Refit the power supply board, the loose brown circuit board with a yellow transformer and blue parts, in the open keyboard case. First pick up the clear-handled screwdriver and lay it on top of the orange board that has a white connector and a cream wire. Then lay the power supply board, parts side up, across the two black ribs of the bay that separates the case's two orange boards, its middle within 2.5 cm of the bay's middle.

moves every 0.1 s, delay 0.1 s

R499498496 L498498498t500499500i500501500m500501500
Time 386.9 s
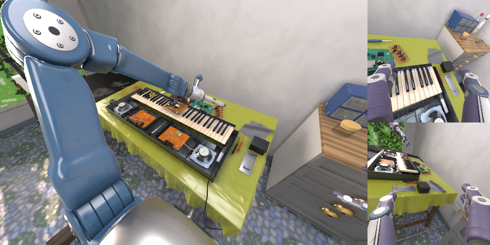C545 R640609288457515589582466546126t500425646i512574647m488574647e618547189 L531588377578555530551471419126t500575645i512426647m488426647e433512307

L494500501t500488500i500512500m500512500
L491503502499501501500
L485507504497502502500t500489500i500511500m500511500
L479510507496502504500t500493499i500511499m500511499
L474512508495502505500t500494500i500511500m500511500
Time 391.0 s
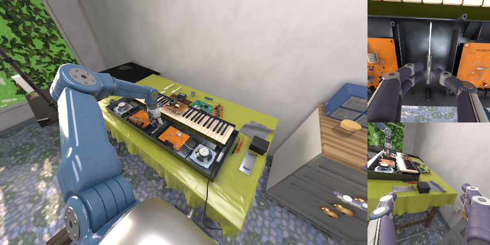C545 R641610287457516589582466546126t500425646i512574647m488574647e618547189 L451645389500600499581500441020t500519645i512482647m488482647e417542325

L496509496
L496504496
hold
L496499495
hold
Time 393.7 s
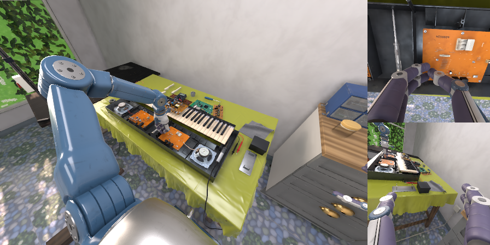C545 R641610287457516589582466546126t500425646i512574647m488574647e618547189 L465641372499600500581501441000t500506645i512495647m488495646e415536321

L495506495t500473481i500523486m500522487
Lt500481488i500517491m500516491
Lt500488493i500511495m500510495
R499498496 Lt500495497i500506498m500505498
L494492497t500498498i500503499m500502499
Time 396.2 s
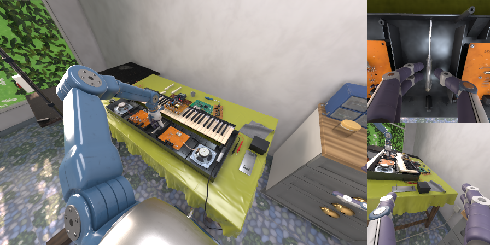C545 R641610287457516589582466546126t500425646i512574647m488574647e618547189 L452650389500600500579500439020t500519645i512482647m488482647e419544327

hold
hold
Lt500496500i500504500m500505500
hold
Li500505500
Lt500496500i500505500m500505500
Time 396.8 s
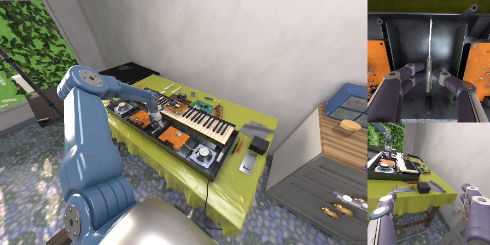C545 R641609287457516589582466546126t500425646i512574647m488574647e618547190 L451650390500600500579500439015t500517645i512484646m488485646e419544327

Lm500504500
Lt500496500i500504500m500504500
Lt500501500i500505500m500502500
Lt500495498i500504498m500504498
hold
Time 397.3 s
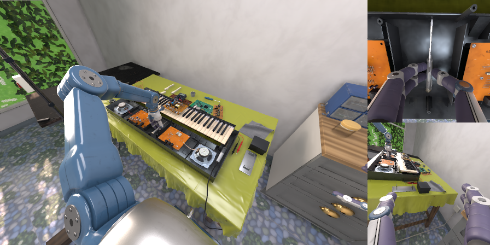C545 R641609287457516589582466546126t500425646i512574647m488574647e618547190 L451650390500600500579500439008t500514645i512489647m488489647e419544327

Lt500494498i500503499m500504499
hold
L496499496
Li500503499
hold
L496499495
L495498494
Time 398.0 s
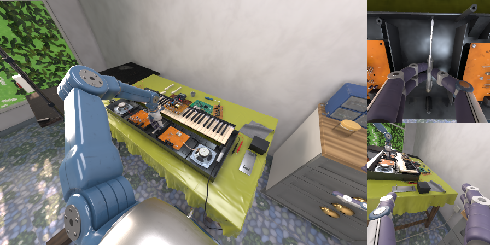C545 R641609287457516589582466546126t500425646i512574647m488574647e618547190 L452650390500600500579500439006t500513645i512490646m488490646e419544328

L494496493
L494493493
L494491493
L494490493i500503499
L495491494m500502499
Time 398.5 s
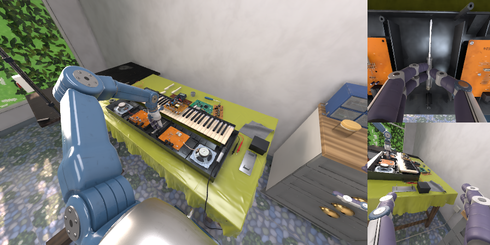C545 R641609287457516589582466546126t500425646i512574647m488574647e618547189 L451648388500600500579500439000t500509644i512492646m488492646e416544326

L495494495t500498499i500503499m500502499
Lt500499502i500502501m500503501
Lt500500502m500502501
Lt500500502i500502501m500502501
Lt500510501i500489501m500488501
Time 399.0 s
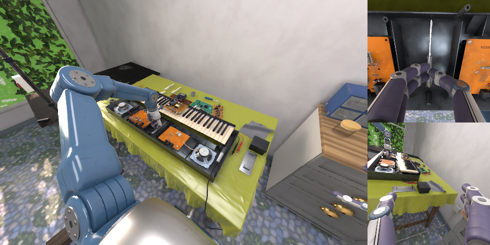C545 R641609287457516589582466546126t500425646i512574647m488574647e618547189 L451647388500600500579500439000t500508645i512494646m488495646e415543325

Lm500488500
L497498496
L498498497i500495500m500495500
L498498497
L497500497500499501500
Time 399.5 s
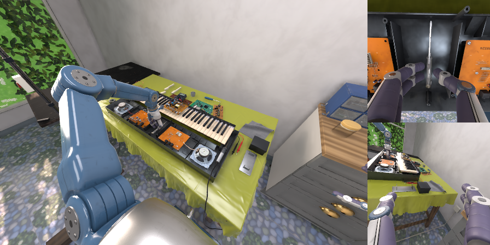C545 R641609287457516589582466546126t500425646i512574647m488574647e618547189 L451647389500600500579500439017t500518646i512484647m488484646e416543325

L497503496
L496504496
L496504496
L496503496
L496502495
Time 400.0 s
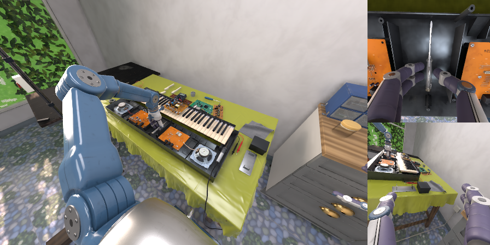C545 R641609287457516589582466546126t500425646i512574647m488574647e618547189 L451649389500600500580500439018t500518646i512483647m488483647e418543327

hold
hold
Lt500498500i500503500m500502500
Lt500495500i500505500m500505500
Li500505500
Lt500495500i500505500m500505500
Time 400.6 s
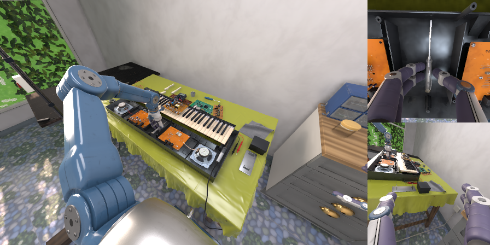C545 R641609287457516589582466546126t500425646i512574647m488574647e618547189 L452650389500600500580500439012t500515646i512486647m488486647e418544327

Lt500495500i500505500m500505500
Lt500499500i500503500m500505500
Lt500497499i500503499m500502499
Lt500494497i500504498m500504498
hold
Lt500493497i500505498m500505498
hold
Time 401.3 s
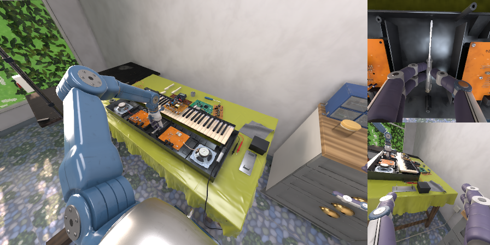C545 R641609287457516589582466546126t500425646i512574647m488574647e618547189 L451650389500600500580500439006t500512645i512489647m488489647e418544327

hold
L496496496
L496493496
L496491496
L495490495
hold
Lt500498500i500502500m500502500
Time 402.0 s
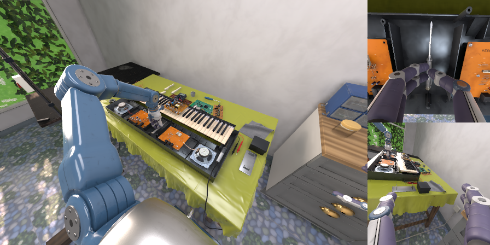C545 R641609287457516589582466546126t500425646i512574647m488574647e618547189 L451648389499600500579500439000t500507643i512493645m488493645e417543326

Lt500500502i500502501m500502501
hold
Lt500510502i500491501m500491501
Lt500512501i500489500m500489500
hold
hold
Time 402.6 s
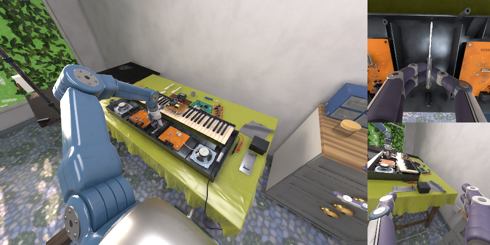C545 R641609287457516589582466546126t500425646i512574647m488574647e618547189 L451647389500600500580500439011t500515646i512487646m488487646e417543326

hold
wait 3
L497498496
L497499496
L496501496
L496503496
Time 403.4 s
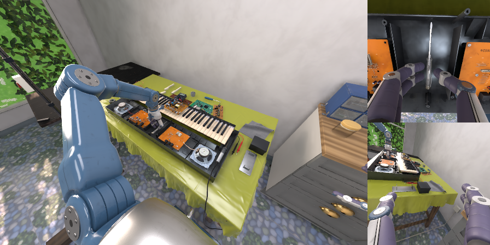C545 R641609287457516589582466546126t500425646i512574647m488574647e618547189 L452648389500600500580500439017t500518646i512484646m488484646e418543326

L496503496
L496503495
hold
L496500495
hold
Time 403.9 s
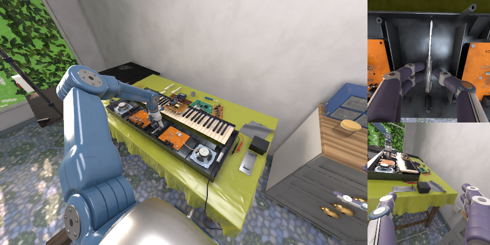C545 R641609287457516589582466546126t500425646i512574647m488574647e618547189 L452650389500600500580500439017t500518646i512483646m488484646e419543327

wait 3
Lt500495500i500504500m500504500
hold
Lt500495500i500504500
Lt500495500i500504500m500504500
Lt500495500i500504500m500504500
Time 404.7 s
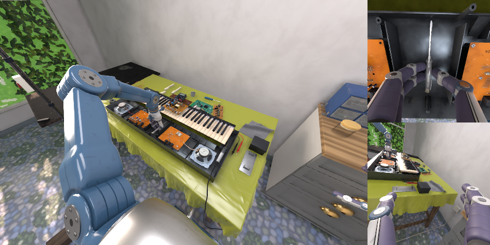C545 R641609287457516589582466546126t500425646i512574647m488574647e618547189 L452650389500600500580500439010t500514645i512487646m488487646e419544327

Lt500499500i500505500m500504500
Lt500498498i500501499m500501499
Lt500494497i500503498m500503498
hold
hold
L496498495500495500500i500504499
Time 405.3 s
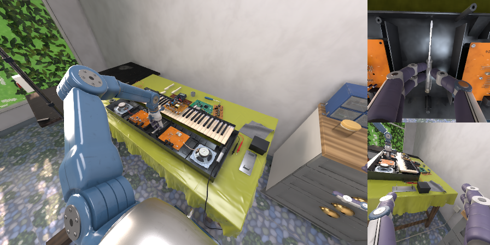C545 R641609287457516589582466546126t500425646i512574647m488574647e618547189 L452650389500600500580500439006t500512645i512488646m488488646e419544327

L496498495500490500500m500504499
L496498495500485500500
L496498495500482500500
L497498495500480500500
L497498496500480500500
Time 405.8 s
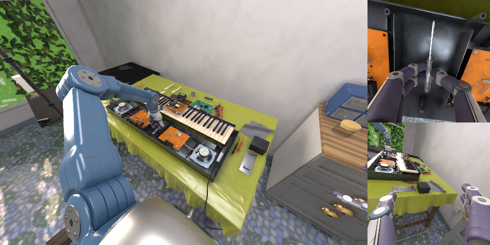C545 R641609287457516589582466546126t500425646i512574647m488574647e618547189 L452650389500600500589500455006t500511645i512489646m488488646e418544327

L497498495500480500500
L496498495499480500500
L496498495499480500500
L496498495500481501500
L497498495500485501500
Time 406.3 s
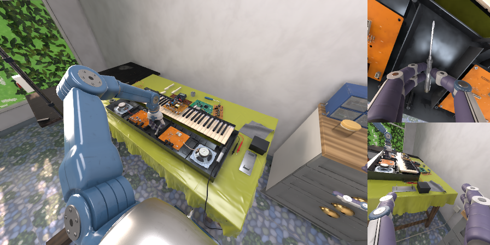C545 R641609287457516589582466546126t500425646i512574647m488574647e618547189 L452650389500600500599500489006t500511645i512489646m488488646e419543327

L497498495500489500500
hold
hold
hold
hold
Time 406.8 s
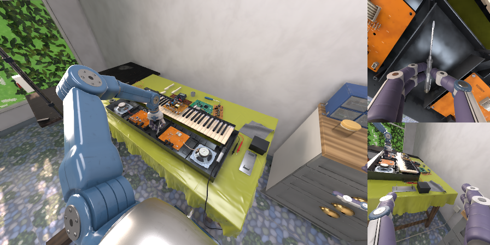C545 R641609287457516589582466546126t500425646i512574647m488574647e618547189 L453650389500600500600500505006t500511645i512489646m488488646e419543327

L496498496500495500500
L496498495500492500500
hold
hold
L496498496499499501500
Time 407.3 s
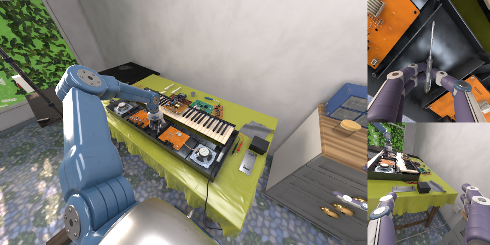C545 R641609287457516589582466546126t500425646i512574647m488574647e618547189 L453650388500600500599500511006t500511645i512489646m488488646e418543327

hold
hold
Lt500497499i500503499m500503499
Lt500499500i500501500m500501500
Lt500501500i500499500m500499500
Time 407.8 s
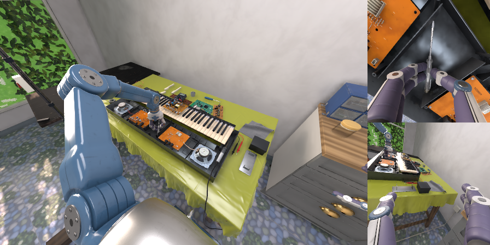C545 R641609287457516589582466546126t500425646i512574647m488574647e618547189 L453650388500600500599501512006t500512645i512489646m488488646e419543327

Lt500503500i500497500m500497500
Lt500505500i500495500m500495500
Lt500512500i500488500m500488500
Lt500510500i500490500m500491500
Lt500509500i500493500
Lt500504500
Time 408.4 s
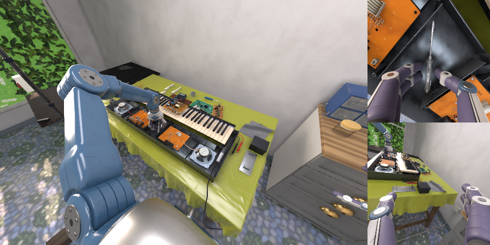C545 R641609287457516589582466546126t500425646i512574647m488574647e618547189 L453650388500600500599500512025t500522645i512479647m488479647e419543327

Lt500501500
Lt500499500
L496496495
L496494495
L495487496
L495480496500500500500
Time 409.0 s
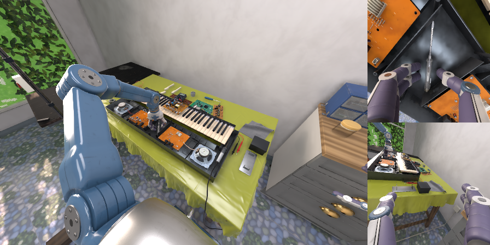C545 R641609287457516589582466546126t500425646i512574647m488574647e618547189 L453649388500600500599500512030t500524645i512477647m488477647e419543327

L495475497
L495475498
L495481498
L496488497
L496494496
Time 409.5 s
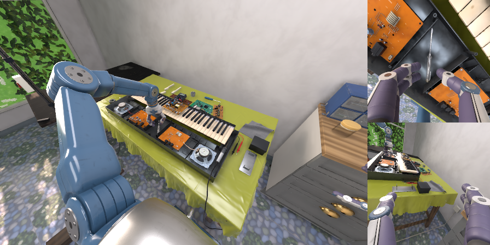C545 R641609287457516589582466546126t500425646i512574647m488574647e618547189 L452639389500600500599500512030t500524645i512477647m488477647e416540324

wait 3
L496498496t500502501i500498501m500498501
Lt500515505i500486504m500486504
Lt500533505i500472504m500472504
Lt500540501i500458500m500458500
Lt500535496i500461496m500461496
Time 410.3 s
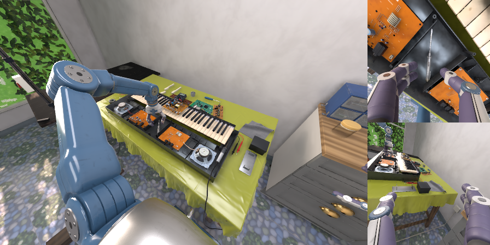C545 R641609287457516589582466546126t500425646i512574647m488574647e618547189 L452638390500600500599500512056t500538650i512465650m488465650e416540324

Lt500522495
Lt500513496i500488497m500488497
hold
Lt500503499
Lt500488500i500512500m500512500
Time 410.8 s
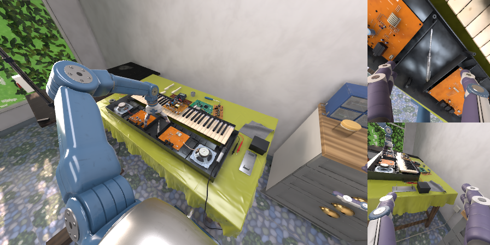C545 R641609287457516589582466546126t500425646i512574647m488574647e618547189 L452638390500600500599500512126t500575646i512426647m488426647e416540324

hold
Lt500489499i500511499m500511499
Lt500492499i500510499m500510499
Lt500494500i500511500m500511500
Lt500494500i500512500m500512500
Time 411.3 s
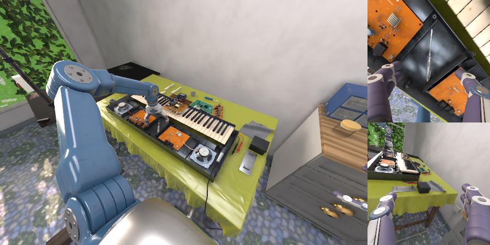C545 R641609287457516589582466546126t500425646i512574647m488574647e618547189 L452638390500600500599500512104t500562646i512440647m488440647e416540324

Lt500494500i500512500m500512500
Lt500493499i500512495m500512495
Lt500492500i500512491m500512491
Lt500492500i500513485m500513485
Lt500491497i500511488m500511488
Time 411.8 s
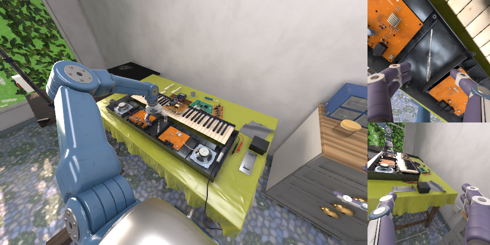C545 R641609287457516589582466546126t500425646i512574647m488574647e618547189 L452638390500600500599500512075t500552645i512460643m488460642e416540324

Lt500491493i500510492m500510492
Lt500491490i500510498m500510498
Lt500487487i500513500m500513500
Lt500489490i500507500m500507500
Lt500491494i500506500m500505500
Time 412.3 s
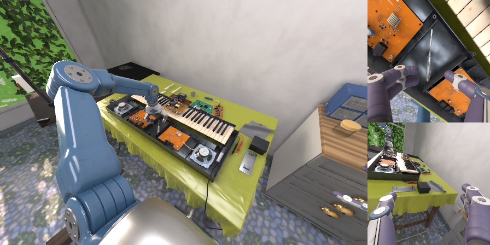C545 R641609287457516589582466546126t500425646i512574647m488574647e618547189 L452638390500600500599500512042t500536636i512477631m488477631e416540324

Lt500494498m500503500
Lt500495500
Lt500491500
Lt500493500
Lt500494500
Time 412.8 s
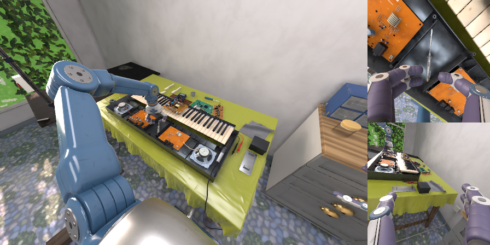C545 R641609287457516589582466546126t500425646i512574647m488574647e618547189 L452638390500600500599500512025t500524630i512482631m488483631e416540324

Lt500500499i500502499m500501499
Lt500498498i500504498m500503498
Lt500499500i500501500m500500499
Li500499500m500499500
Li500498501
Lm500499501
L495503496500498500500
L494513497500496500500
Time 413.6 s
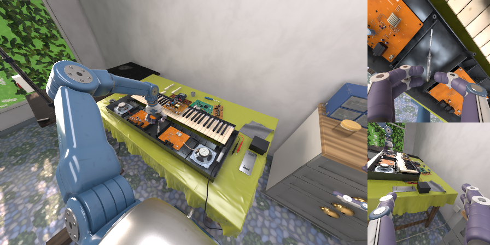C545 R641609287457516589582466546126t500425646i512574647m488574647e618547189 L452638390500600500599500512018t500518630i512483631m488483630e416540324

L494520497500495500500
L495522497500496500500
L496519497
L496515496500499500500
L496512496
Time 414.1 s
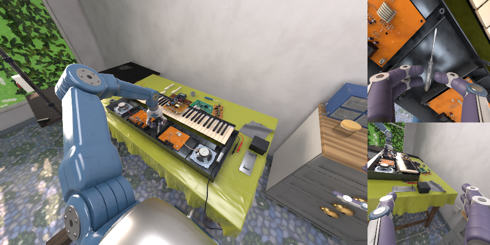C545 R641609287457516589582466546126t500425646i512574647m488574647e618547189 L452648390500600500599500517018t500518630i512483631m488483631e419543327

L496508496
L496507496
L496505495
L496504495
hold
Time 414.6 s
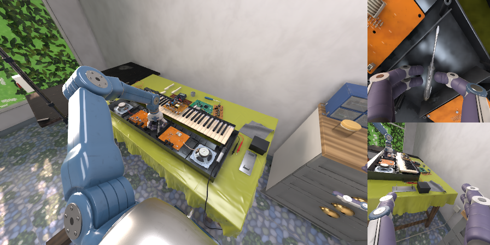C545 R641609287457516589582466546126t500425646i512574647m488574647e618547189 L452653390500600500598500518018t500518630i512483631m488483631e421545329

hold
hold
L497499496
L497500496
hold
L497500496
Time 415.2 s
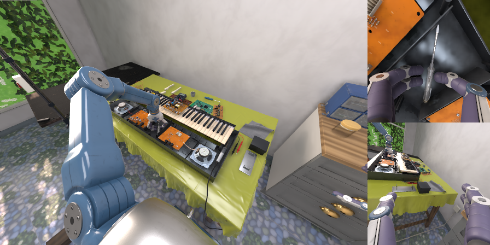C545 R641609287457516589582466546126t500425646i512574647m488574647e618547190 L452654391500600500598500517018t500518629i512483631m488483630e422545329

hold
hold
Lt500495500i500505500m500505500
hold
hold
Lt500497500i500505500m500504500
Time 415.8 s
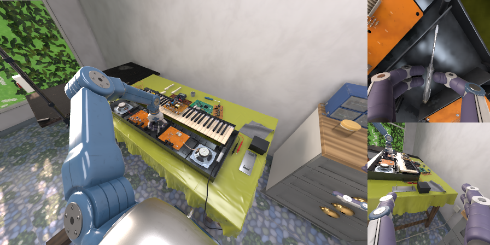C545 R641610287457516589582466546126t500425646i512574647m488574647e618547190 L452654391500600500598500517012t500515629i512486630m488486630e422545330

Lt500502500i500504500m500499500
Li500499500m500500501
Lt500499499i500500499m500501499
Lt500497498i500500499m500502499
Lt500497499i500501500
hold
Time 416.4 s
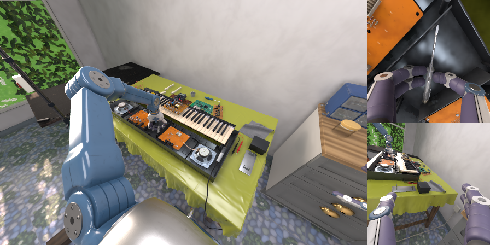C545 R641609287457516589582466546126t500425646i512574647m488574647e618547190 L452654391500600500598500517010t500514629i512489630m488487630e422545329

hold
L496496495m500502500
L496493495i500502500
L496489495t500498499
L496488495i500502499
L496491496t500498499m500502499
